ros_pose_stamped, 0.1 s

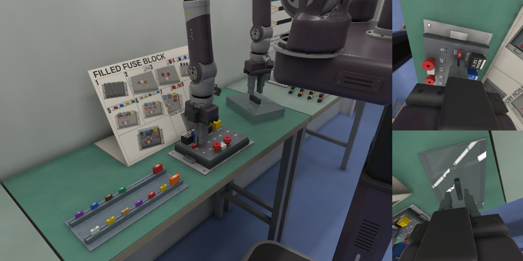R 345 -270 91, 0 0 -100, -49 -87 0, 32. L 350 113 55, 0 0 -100, 99 -17 0, 4. Base. Camera -96 810 554, 48 -72 -49, -83 -56 1
right_pose: {position: {x: 0.3446, y: -0.2703, z: 0.0910}, orientation: {x: -0.967, y: 0.254, z: 0.003, w: 0.002}}
right_gripper: {position: 0.0318}
left_pose: {position: {x: 0.3505, y: 0.1130, z: 0.0552}, orientation: {x: 0.765, y: 0.644, z: 0.001, w: 0.002}}
left_gripper: {position: 0.0040}
base: {forward: 0.0000, left: 0.0000, turn_left: 0.000}

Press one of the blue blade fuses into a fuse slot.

right_pose: {position: {x: 0.3450, y: -0.2702, z: 0.0909}, orientation: {x: -0.967, y: 0.254, z: 0.003, w: 0.001}}
left_pose: {position: {x: 0.3506, y: 0.1131, z: 0.0493}, orientation: {x: 0.765, y: 0.644, z: 0.001, w: 0.002}}
left_gripper: {position: 0.0000}
base: {forward: 0.0000, left: -0.0001, turn_left: 0.000}
